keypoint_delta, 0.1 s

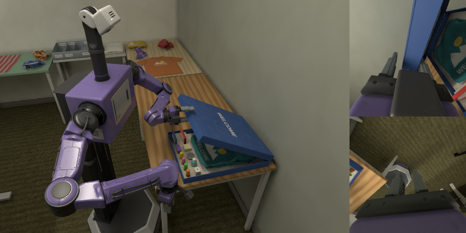R -27 854 544, 0 100 0, -31 0 -95, 30. L 86 734 1017, 97 5 24, -5 100 -1, 55. Base. Camera 1056, 0 59 80, 100 0 0

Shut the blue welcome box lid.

R500500500 L479537495500496501499505500 B500500500
